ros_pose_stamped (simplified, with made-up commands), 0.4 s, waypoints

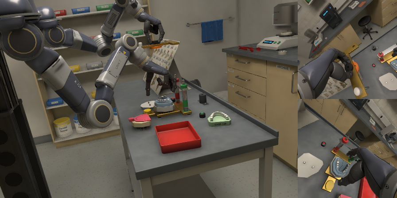R 496 8 105, -1 -1 -100, 100 -1 -1, 91, tips 15 -6 124, 24 100 125, 6 100 125, -10 40 65, -21 39 59. L 544 208 293, 0 0 -100, -100 2 0, 24, tips 15 -25 125, 24 -64 125, 6 -64 125, -10 -43 56, -22 -42 51. Base. Camera 285 -940 393, 16 94 -31, 97 -21 -13
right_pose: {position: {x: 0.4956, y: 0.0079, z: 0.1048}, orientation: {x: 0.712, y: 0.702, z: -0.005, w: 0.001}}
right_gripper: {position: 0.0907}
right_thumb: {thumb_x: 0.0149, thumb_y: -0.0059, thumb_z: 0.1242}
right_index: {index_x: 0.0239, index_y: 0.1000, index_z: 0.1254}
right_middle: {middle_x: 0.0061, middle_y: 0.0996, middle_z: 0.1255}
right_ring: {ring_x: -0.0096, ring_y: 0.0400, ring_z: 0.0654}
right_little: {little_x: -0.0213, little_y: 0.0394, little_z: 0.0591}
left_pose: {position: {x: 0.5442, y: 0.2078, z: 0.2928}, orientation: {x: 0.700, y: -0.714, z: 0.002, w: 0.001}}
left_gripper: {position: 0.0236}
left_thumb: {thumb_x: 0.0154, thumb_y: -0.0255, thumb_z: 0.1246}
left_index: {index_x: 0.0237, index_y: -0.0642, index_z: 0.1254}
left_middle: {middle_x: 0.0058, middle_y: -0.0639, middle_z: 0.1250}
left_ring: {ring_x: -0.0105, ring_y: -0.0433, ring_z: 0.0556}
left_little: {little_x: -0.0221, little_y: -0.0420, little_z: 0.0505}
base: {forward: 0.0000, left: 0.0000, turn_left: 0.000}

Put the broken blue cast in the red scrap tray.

right_pose: {position: {x: 0.4980, y: 0.0095, z: 0.1008}, orientation: {x: 0.712, y: 0.702, z: -0.002, w: 0.002}}
right_gripper: {position: 0.0911}
right_thumb: {thumb_x: 0.0149, thumb_y: -0.0068, thumb_z: 0.1242}
right_index: {index_x: 0.0238, index_y: 0.0993, index_z: 0.1255}
right_middle: {middle_x: 0.0061, middle_y: 0.1002, middle_z: 0.1258}
right_ring: {ring_x: -0.0096, ring_y: 0.0401, ring_z: 0.0653}
right_little: {little_x: -0.0209, little_y: 0.0396, little_z: 0.0582}
left_pose: {position: {x: 0.5432, y: 0.2069, z: 0.2932}, orientation: {x: 0.701, y: -0.714, z: 0.001, w: -0.002}}
left_gripper: {position: 0.0093}
left_thumb: {thumb_x: 0.0177, thumb_y: -0.0445, thumb_z: 0.1195}
left_index: {index_x: 0.0222, index_y: -0.0554, index_z: 0.1232}
left_middle: {middle_x: 0.0056, middle_y: -0.0551, middle_z: 0.1214}
left_ring: {ring_x: -0.0107, ring_y: -0.0436, ring_z: 0.0554}
left_little: {little_x: -0.0214, little_y: -0.0412, little_z: 0.0511}
base: {forward: 0.0003, left: 0.0002, turn_left: 0.000}
